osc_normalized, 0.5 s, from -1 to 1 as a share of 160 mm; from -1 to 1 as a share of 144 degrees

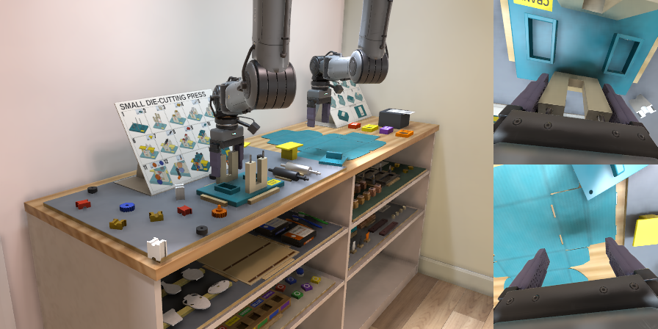R 349 -489 962, 0 0 -100, 0 100 0, 94. L 337 45 909, 1 0 -100, 0 100 0, 86. Base. Camera -498 977 1307, 60 -74 -30, -77 -63 0

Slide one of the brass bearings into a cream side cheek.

[0.000, 0.000, 0.000, 0.000, 0.000, 0.000, -1.00, -0.004, 0.000, 0.080, 0.000, 0.000, 0.000, -0.95, 0.000, 0.000, 0.000]
